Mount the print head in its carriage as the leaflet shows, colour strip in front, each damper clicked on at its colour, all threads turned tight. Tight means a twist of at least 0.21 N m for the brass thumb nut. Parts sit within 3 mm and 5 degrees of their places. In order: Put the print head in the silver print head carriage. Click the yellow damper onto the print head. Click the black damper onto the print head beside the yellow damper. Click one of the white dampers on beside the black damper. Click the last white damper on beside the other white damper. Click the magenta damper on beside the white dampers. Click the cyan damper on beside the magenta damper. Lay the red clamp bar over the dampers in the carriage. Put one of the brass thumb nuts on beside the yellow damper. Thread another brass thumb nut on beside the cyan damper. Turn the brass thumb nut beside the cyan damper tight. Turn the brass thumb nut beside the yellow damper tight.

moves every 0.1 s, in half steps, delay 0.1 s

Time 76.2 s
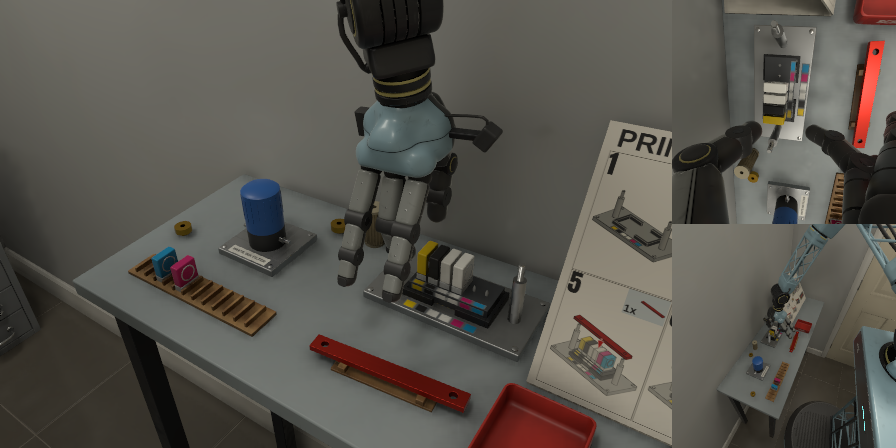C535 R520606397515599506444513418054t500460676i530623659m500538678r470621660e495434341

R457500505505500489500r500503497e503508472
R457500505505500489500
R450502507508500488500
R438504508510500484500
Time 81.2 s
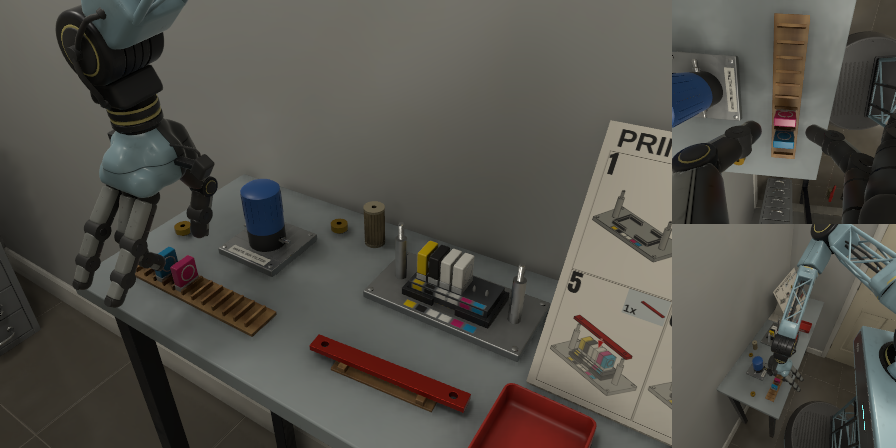C535 R441619409503600504443505418054t500460676i530622659m500537678r470624657e503468350

R498546501
R499532502t500505500m500495500
R500516500t500505500m500495500
Rt500505500m500495500
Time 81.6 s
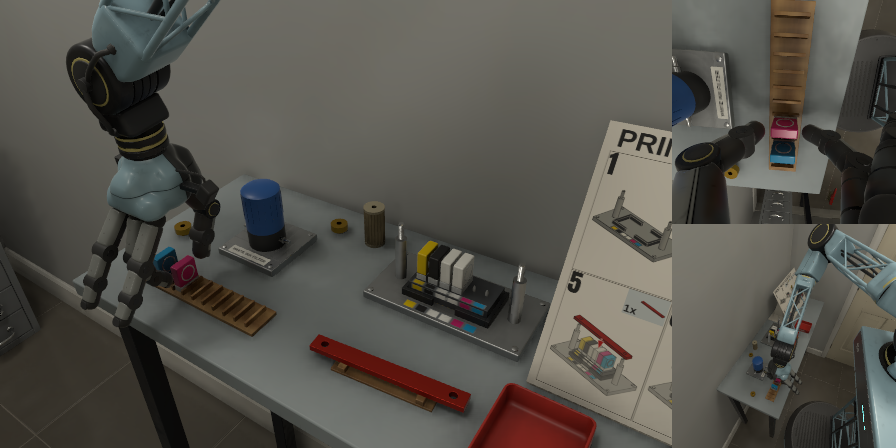C535 R441624409503600504443505418042t500466676i530622659m500531678r470624657e503476351

R501500498t500505500m500496500
Rt500505500m500496500
R500500500t500505500m500496500
Rt500505500m500496500
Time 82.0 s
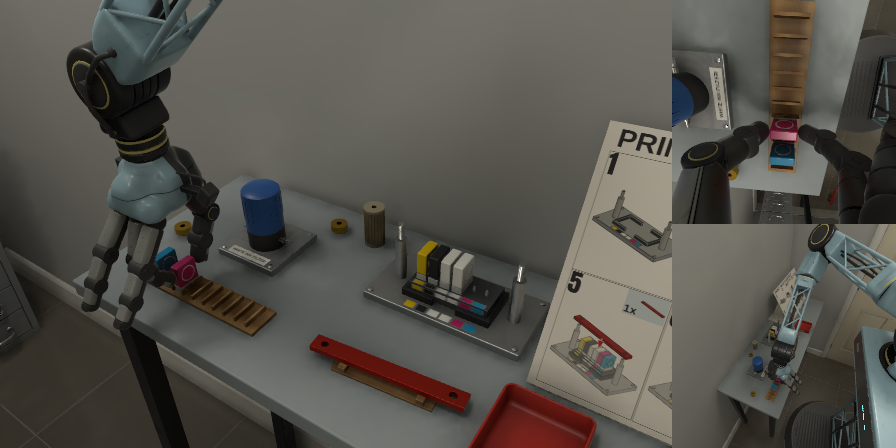C535 R441624409503600504443505418032t500472676i530622659m500527678r470624657e503476351

Rt500501500m500500501
Rt500508497i500501499m500486496r500497503
Rt500517494i500497502m500472489r500494505
Rt500524490i500494505m500463482r500493506
Ri500493506m500465483r500492506
